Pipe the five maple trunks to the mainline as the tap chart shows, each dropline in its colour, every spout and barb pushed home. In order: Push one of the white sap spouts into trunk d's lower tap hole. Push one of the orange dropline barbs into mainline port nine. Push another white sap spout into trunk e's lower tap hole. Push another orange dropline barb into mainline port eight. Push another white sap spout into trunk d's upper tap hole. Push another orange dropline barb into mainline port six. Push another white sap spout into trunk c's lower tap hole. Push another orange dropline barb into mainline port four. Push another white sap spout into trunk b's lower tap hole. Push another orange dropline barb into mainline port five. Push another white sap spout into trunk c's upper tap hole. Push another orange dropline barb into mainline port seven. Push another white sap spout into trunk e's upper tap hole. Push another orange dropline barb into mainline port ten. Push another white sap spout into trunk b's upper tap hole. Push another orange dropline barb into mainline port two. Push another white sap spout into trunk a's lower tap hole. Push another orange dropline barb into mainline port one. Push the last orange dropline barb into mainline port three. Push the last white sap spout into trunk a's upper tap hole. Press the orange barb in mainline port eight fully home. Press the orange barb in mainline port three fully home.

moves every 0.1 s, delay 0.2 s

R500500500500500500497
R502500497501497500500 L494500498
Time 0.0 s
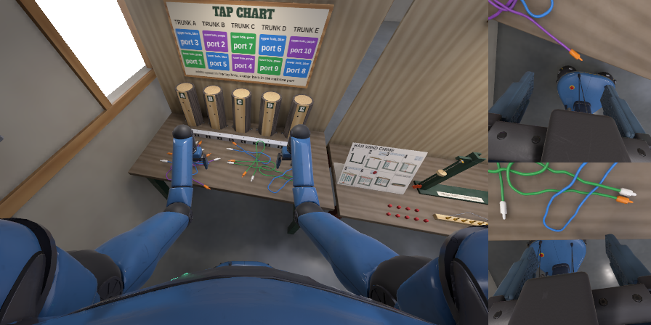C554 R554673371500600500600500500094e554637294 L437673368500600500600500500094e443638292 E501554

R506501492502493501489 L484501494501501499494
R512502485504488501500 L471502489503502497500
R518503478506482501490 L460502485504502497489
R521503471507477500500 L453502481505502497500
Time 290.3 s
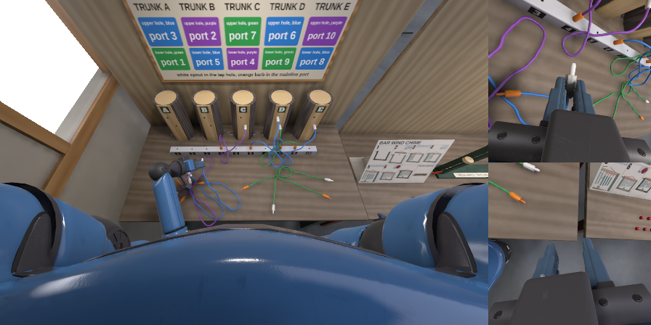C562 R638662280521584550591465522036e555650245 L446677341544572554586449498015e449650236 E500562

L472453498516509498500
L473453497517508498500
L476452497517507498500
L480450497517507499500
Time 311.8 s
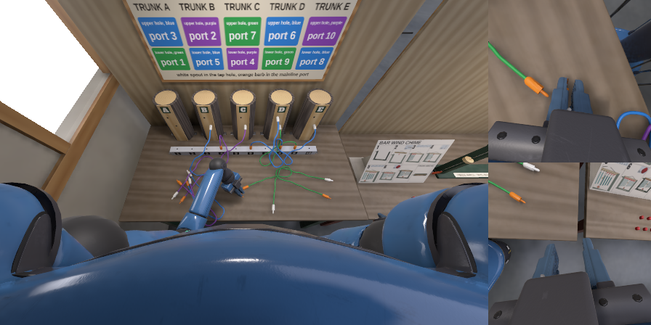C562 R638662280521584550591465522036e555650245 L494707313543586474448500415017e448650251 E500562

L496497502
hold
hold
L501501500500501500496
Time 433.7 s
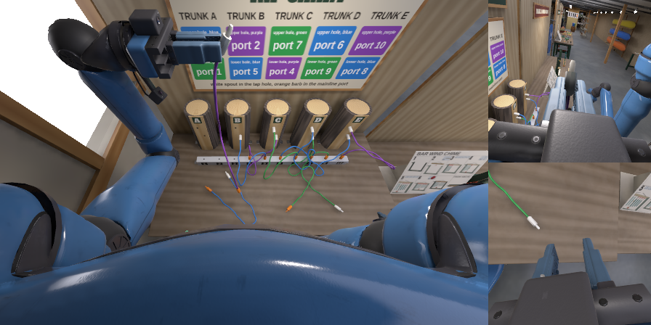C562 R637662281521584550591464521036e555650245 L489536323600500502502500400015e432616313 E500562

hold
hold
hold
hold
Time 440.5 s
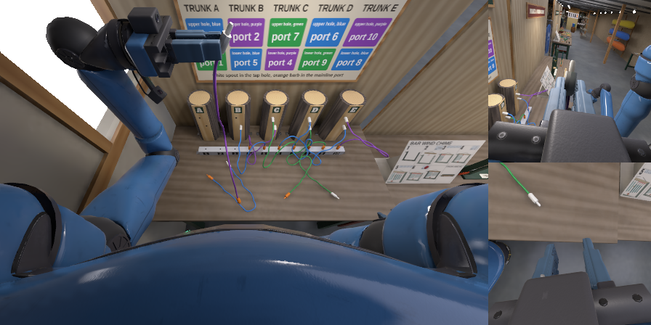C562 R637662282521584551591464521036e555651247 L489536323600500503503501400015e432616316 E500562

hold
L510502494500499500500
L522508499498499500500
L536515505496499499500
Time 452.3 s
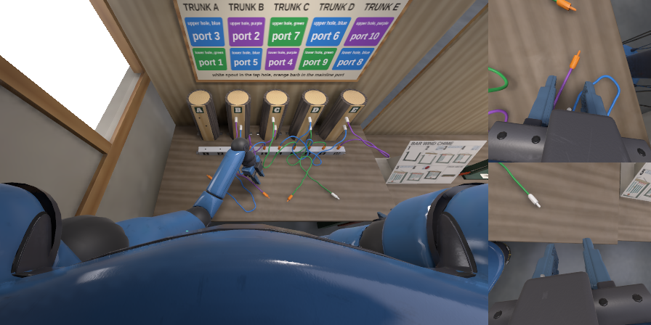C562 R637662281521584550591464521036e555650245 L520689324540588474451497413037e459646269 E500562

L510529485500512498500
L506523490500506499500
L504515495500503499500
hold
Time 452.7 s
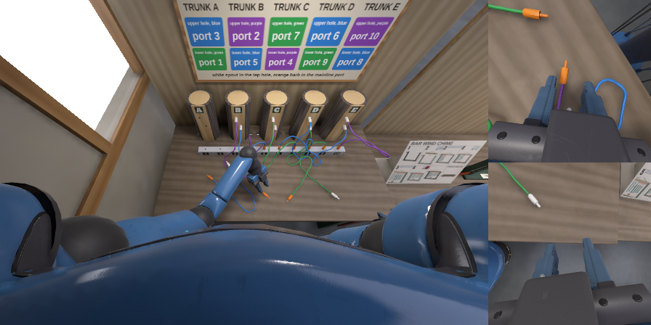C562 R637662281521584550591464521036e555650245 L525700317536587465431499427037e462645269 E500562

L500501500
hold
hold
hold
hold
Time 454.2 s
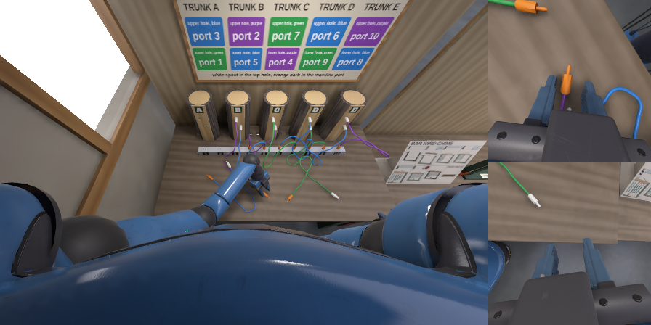C562 R637662281521584550591464521036e555650245 L528712315535587467433499426037e464645270 E500562

L500510500
L500505500
hold
L500500500
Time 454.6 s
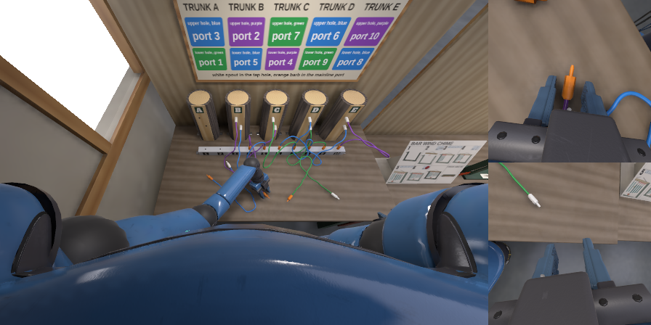C562 R637662281521584550591464521036e555650245 L529717315536588468433500425037e465644270 E500562

L499500500500500500463
hold
hold
hold
hold
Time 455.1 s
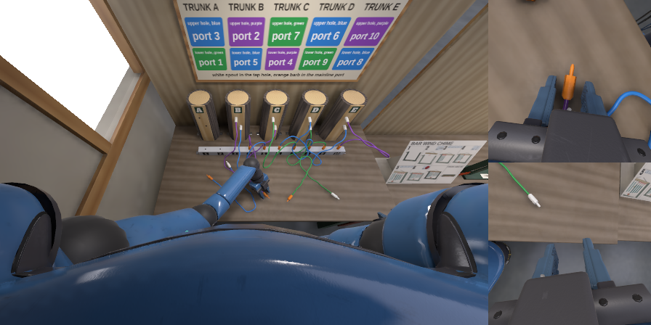C562 R637662281521584550591464521036e555650245 L528718316536588468433500425037e464644271 E500562

hold
hold
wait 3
L500489500
L500478500501500500500
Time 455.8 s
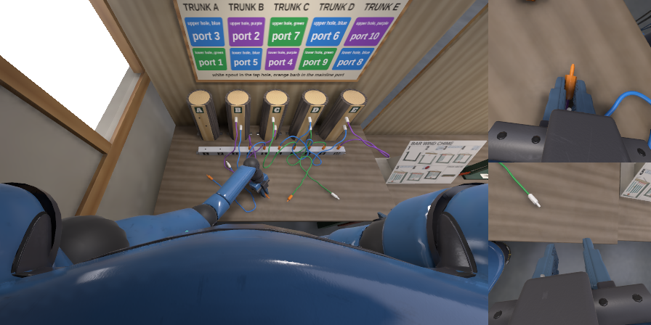C562 R637662281521584550591464521036e555650245 L528718315536588468433500425015e464644270 E500562

L500469500504501502500
L498465501507502503500
L489465503514504506500
L478470504521505510500
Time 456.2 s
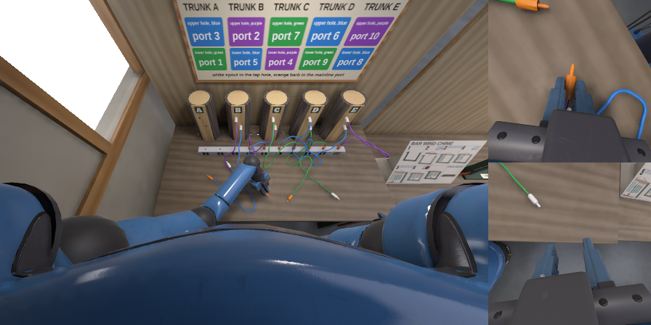C562 R637662281521584550591464521036e555650245 L528710316535589470433501426015e463646268 E500562

L473480505523505511500
L471490505522505511500
L470494507521506511500
R500500500 L470495511521506512500
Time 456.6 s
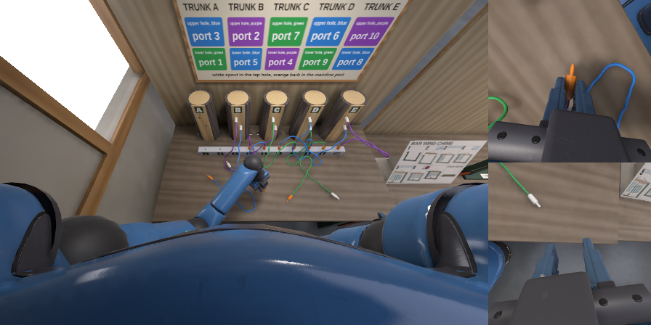C562 R637662281521584550591464521036e555650245 L520697317522597494428512432015e458648258 E500562

L468494519522505514500
L465493528524505515500
L464492538525506516500
L464492545524506517500
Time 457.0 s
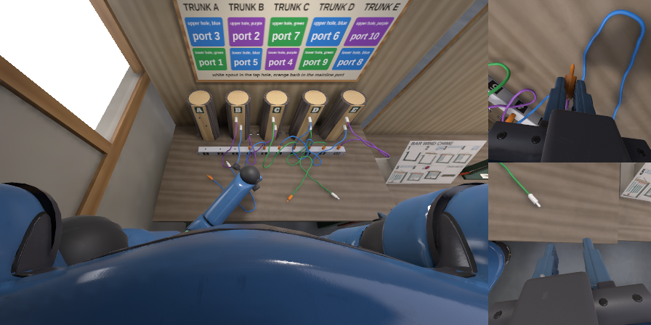C562 R637662281521584550591464521036e555650246 L507694322504597525420518443015e451650249 E500562

L466491549523505517500
L468491552522504517500
L470493552520503516500
L472496549518503514500
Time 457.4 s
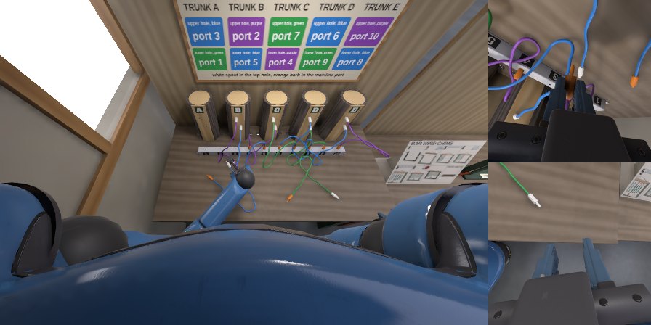C562 R637662281521584550591464521036e555650246 L491691341485581557411514457015e449650246 E500562

L478501543514503511500
L482506537510502509500
L485510533508501506500
L488513530506500504500
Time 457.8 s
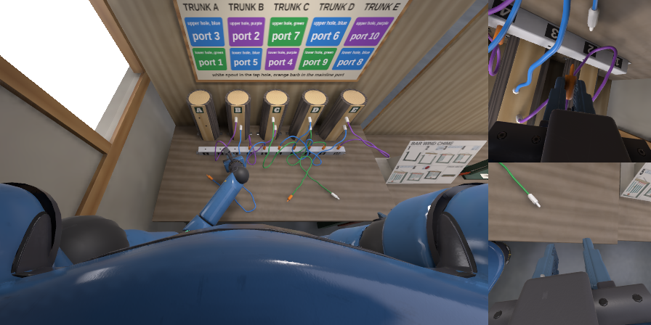C562 R637662281521584550591464521036e555650245 L479689362473559576407505463015e451650250 E500562

L492512524504500503500
L494509517
L496505509
L499501503500500500500
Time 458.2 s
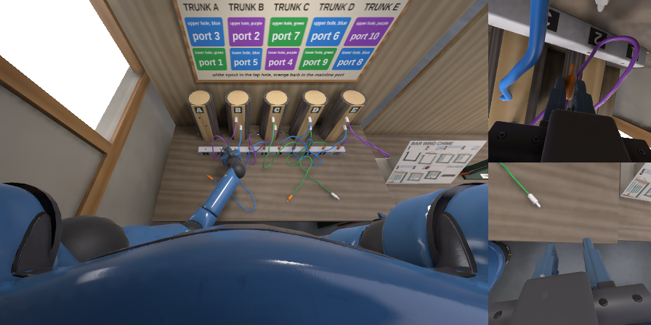C562 R637662281521584550591464521036e555650245 L473694374469549581407501464015e454649258 E500562

L500501499
hold
hold
hold
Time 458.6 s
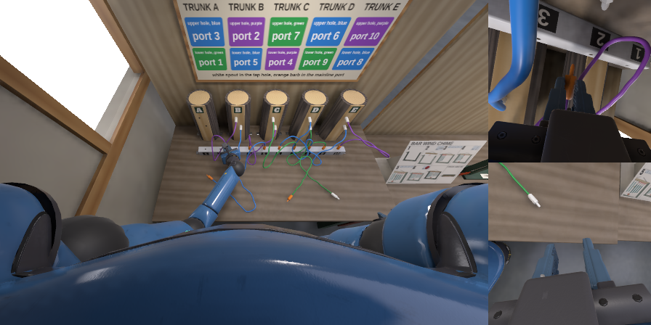C562 R637662281521584550591464521036e555650245 L472695377469549581407500464015e455649259 E500562

L492501505
L484502510
L479503513
L477504514
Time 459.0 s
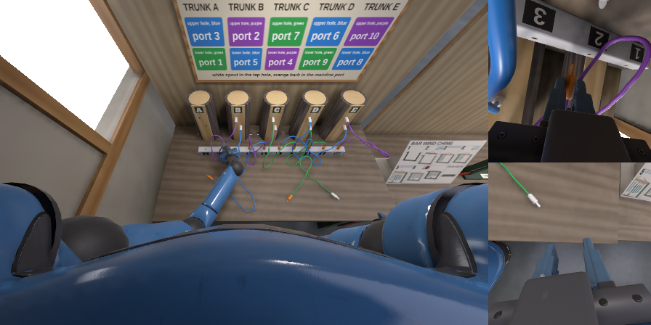C562 R637662281521584550591464521036e555650245 L470695378469549581407500464015e454649260 E500562

L482507511
L490510506
L496511502
L500510501
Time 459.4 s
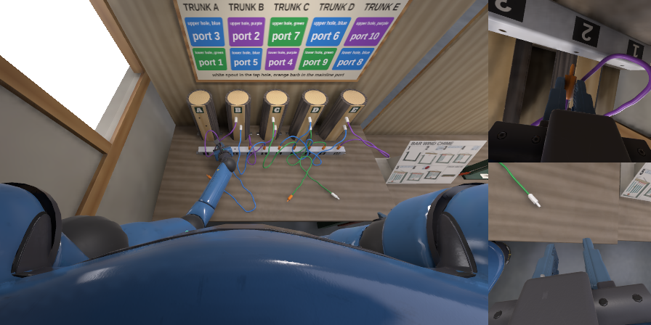C562 R637662281521584550591464521036e555650245 L462698383469549581407500464015e454648262 E500562

L500509500
L500508500
L500504500
L499502500499500500500
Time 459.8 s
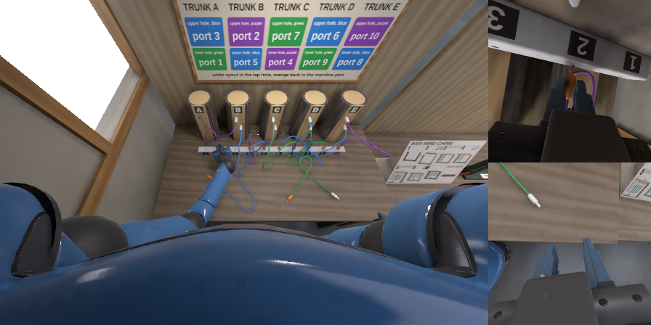C562 R637662281521584550591464521036e555650245 L461703383469549582407500464015e454648264 E500562

hold
hold
hold
L499504500
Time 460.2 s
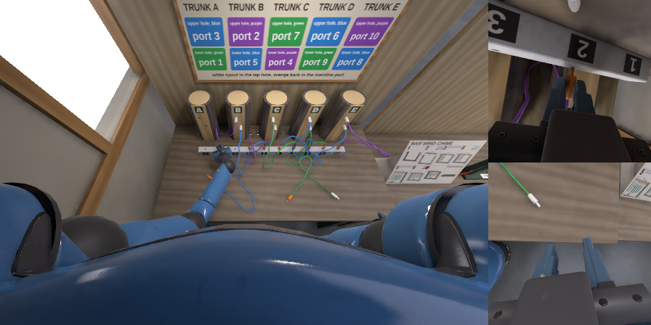C562 R637662281521584550591464521036e555650246 L461703384469549581406500465015e454648265 E500562

L499507500
L499510500
L499511501
L499510501
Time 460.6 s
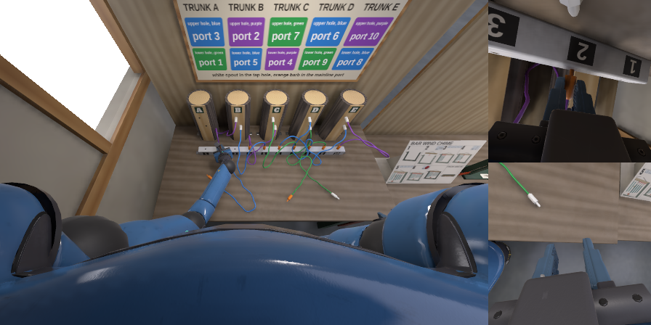C562 R637662281521584550591464521036e555650246 L461704384469549582406500465015e454648265 E500562

L498512501
L498512502
L498512502
hold
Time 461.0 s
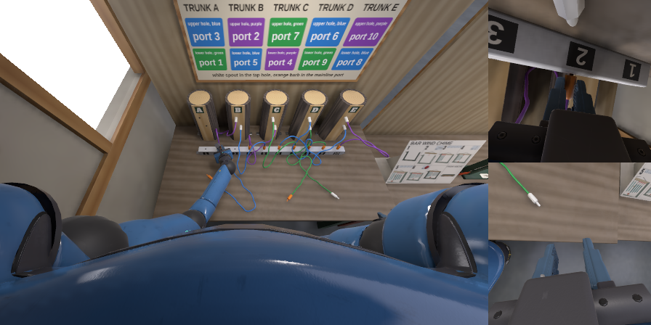C562 R637662281521584551591464521036e554651247 L461706385469548582406500465015e454647267 E500562

L498508501
L498506501
L499503500
L499500500
L499498500
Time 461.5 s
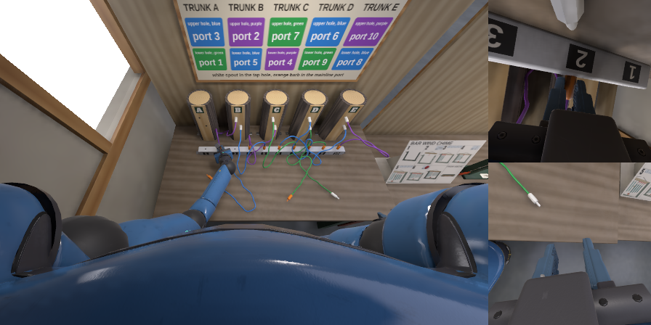C562 R637662281521584550591464521036e555650246 L461706384469548582407500464015e454647267 E500562

L499497500
hold
hold
hold
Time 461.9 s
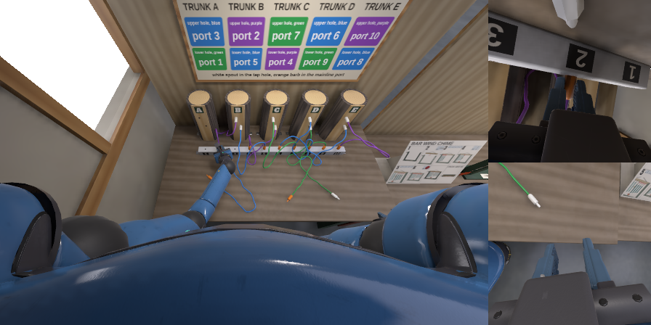C562 R637662281521584550591464521036e555650245 L461706383470550581406500465015e454647265 E500562

L500499499500500500500
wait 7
L500499500500500500515
hold
hold
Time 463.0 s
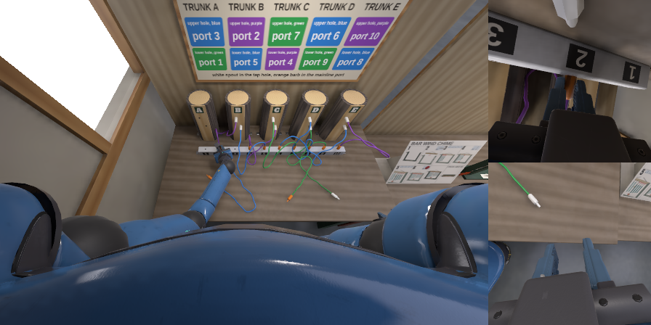C562 R637662281521584550591464521036e555650245 L461706383470550581406501465015e454647265 E500562

hold
L500500499
hold
L500500499500500500503
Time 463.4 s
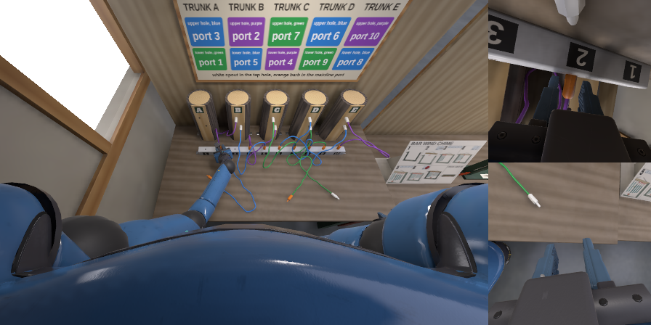C562 R637662281521584550591464521036e555650245 L461706384470550581406501465030e454647266 E500562

R496501504499498500500 L502498494
R491502511498496500500 L505495485501499500503
R483504520497492500500 L508492477
R475506529496488500500 L510490471
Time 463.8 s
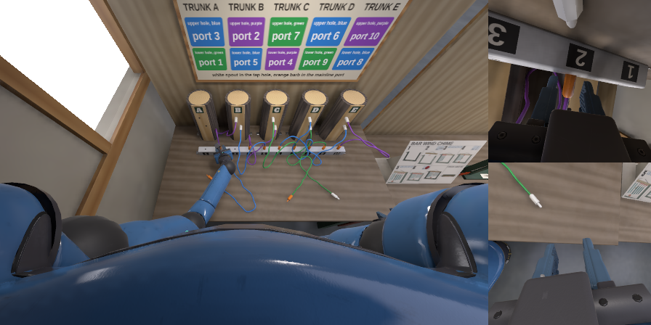C562 R636662282520584550591464523036e554650245 L462705381470550581407501465036e454648264 E500562

R467507535495485500500 L511486465
R458508538494483500500 L511481459500499498500
R452509537493481500500 L506477454500496493500
R448509534493479499500 L498477450501493486500
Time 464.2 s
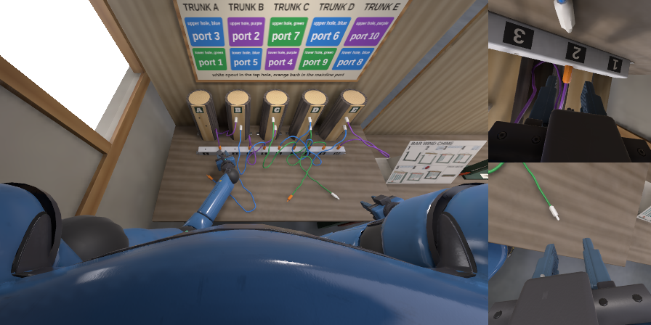C562 R624665296511588546584467543036e551650244 L467700368469550581407501464036e451650253 E500562

R446508530493478498500 L489478450501489480500
R445507526493478497500 L483479452500487477500
R442507519493477496500 L478480459499485476500
R438506511493476495500 L473482469498483477500
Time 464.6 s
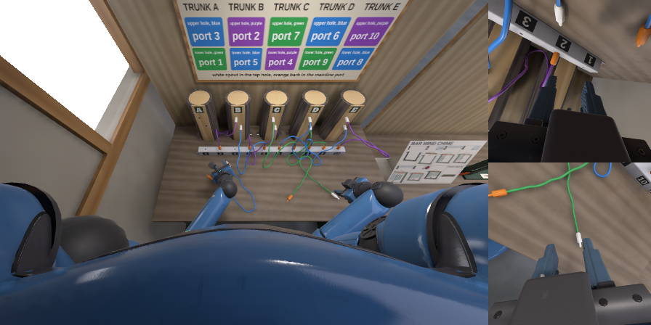C562 R601669310501593537565471570036e547650240 L465690346472556578415523453036e441650235 E500562

R437506504494475495500 L470484477497482479500
R439506499495475494500 L468485482496481480500
R445504495495476493500 L467486486496481480500
R453503491496478494500 L466486489496481480500
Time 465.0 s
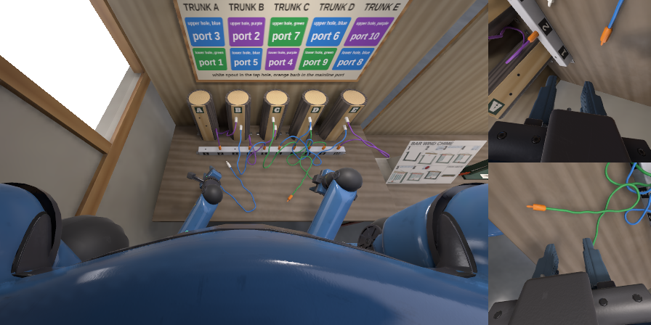C562 R574672313497596527533475591036e548649231 L454682332474568569441546433036e435647220 E500562

R465502491497483496500 L464485491497480480500
R477501493498488497500 L463483492497480480500
R487500496499493498500 L461481492497480479500
L459480492497480479500
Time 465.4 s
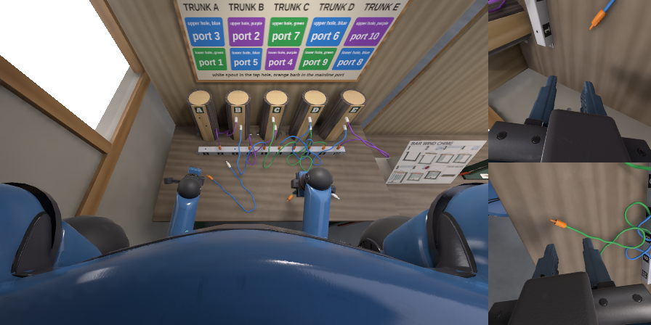C562 R555673310500598521503479598036e553648224 L438676327479578558480555419036e443646215 E500562

R499500500 L457477491498480479500
L456474490499480479500
L458474488499481481500
R499500500 L462475487499483484500
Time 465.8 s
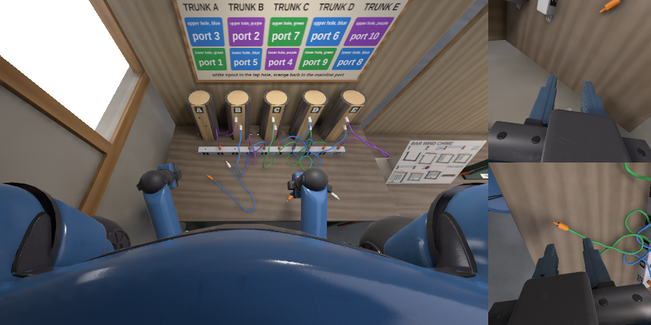C562 R553673309500598521499479598036e555648223 L420666323490585552523553418036e453648223 E500562

L470480488499488488500
L480487492499492493500
L490493496499495496500
L497497499
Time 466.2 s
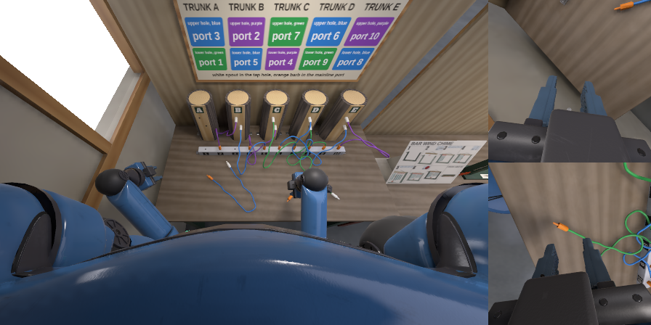C562 R553673309500598521499479598036e555648223 L405656317498586550551544426036e452650238 E500562

hold
hold
hold
B503500500
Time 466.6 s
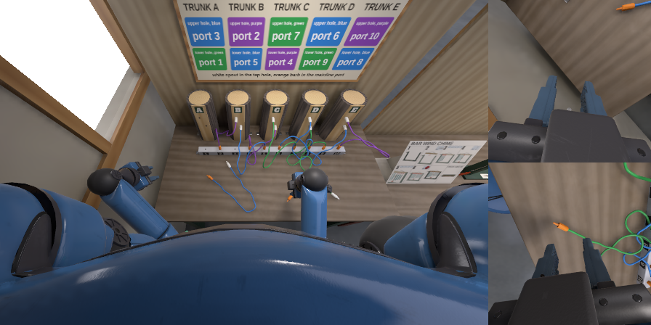C562 R553674309500598521499479598036e555648223 L404655317499587550554542427036e449650240 E500562

B511500500
B520501500
B527501500
B529501499
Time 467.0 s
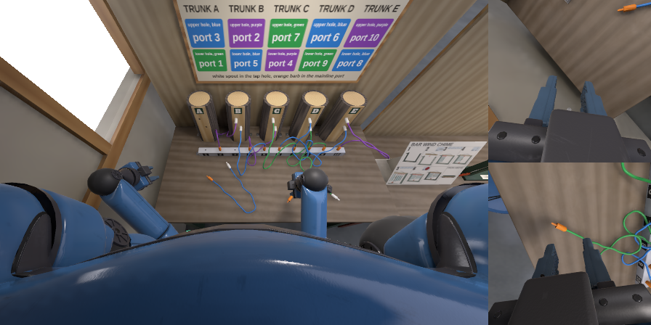C562 R553673310500598521499479598036e555648224 L404655317498587550554543428036e450650241 E500562

B527501499
B521501500
B511500500
hold
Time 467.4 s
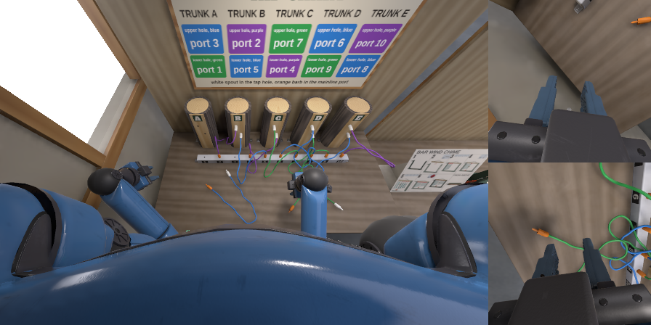C562 R553674308500598520499480598036e555648222 L404655316498587549554542427036e449650239 E500562

hold
hold
hold
hold
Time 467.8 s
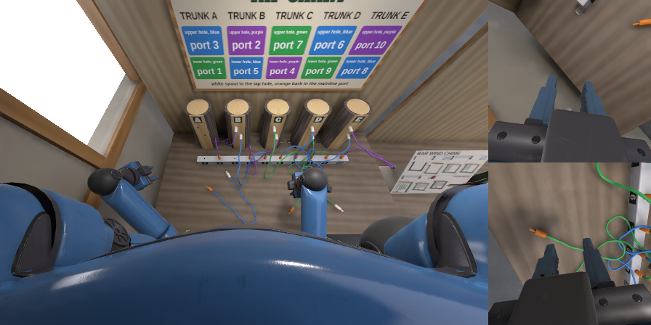C562 R553673309500598521499479598036e555648225 L404655317498587550554543428036e449650242 E500562

hold
hold
hold
hold
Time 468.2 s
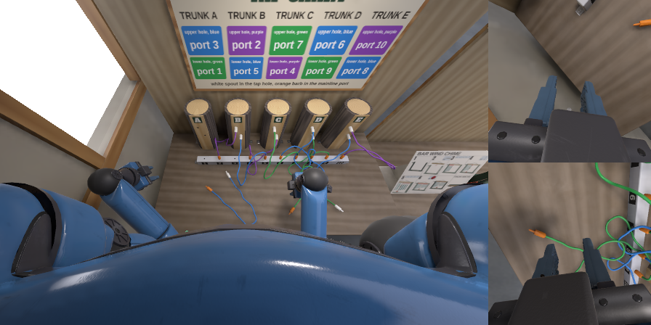C562 R553674308500598520499480598036e555648222 L404655316498587549554542427036e450650239 E500562

R501499499500501500500
R503501500499505500500
R506503501499510501500
R510504502498517501500
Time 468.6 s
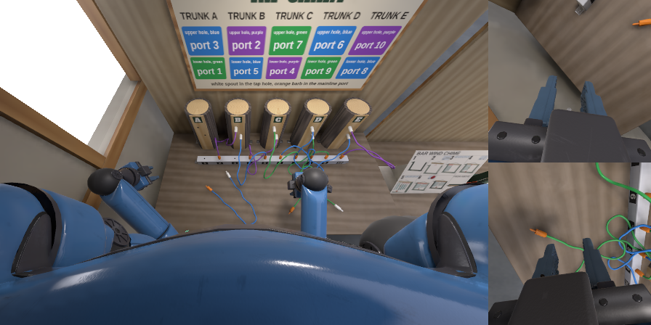C562 R553673309500598521500479598036e555648224 L404655317498587550554542427036e449650241 E500562

R513505501498523501500
R516505500498526502500
R516505499498527502500
R516505499498528501500
